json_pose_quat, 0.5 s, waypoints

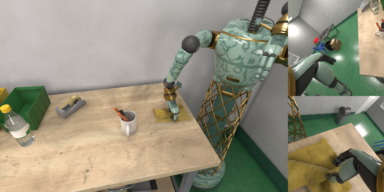R 316 -220 843, -24 -26 -94, 52 78 -35, 31, tips 13 18 105, 17 61 105, 3 61 106. L 326 74 1216, 0 0 -100, -100 0 0, 81, tips 13 10 103, 18 -89 104, 3 -89 105. Camera 963 15 1495, -66 -43 -62, -55 84 1
{"right": {"position": [0.316, -0.220, 0.843], "rotation": [0.077, -0.289, -0.941, 0.161], "gripper": 0.031, "thumb": [0.013, 0.018, 0.105], "index": [0.017, 0.061, 0.105], "middle": [0.003, 0.061, 0.106]}, "left": {"position": [0.326, 0.074, 1.216], "rotation": [0.001, 0.708, -0.706, -0.001], "gripper": 0.081, "thumb": [0.013, 0.010, 0.103], "index": [0.018, -0.089, 0.104], "middle": [0.003, -0.089, 0.105]}}

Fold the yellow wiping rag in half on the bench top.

{"right": {"position": [0.278, -0.136, 0.848], "rotation": [0.044, -0.379, -0.921, 0.073], "gripper": 0.034, "thumb": [0.013, 0.016, 0.105], "index": [0.017, 0.064, 0.106], "middle": [0.003, 0.064, 0.106]}, "left": {"rotation": [0.000, 0.708, -0.706, -0.002]}}
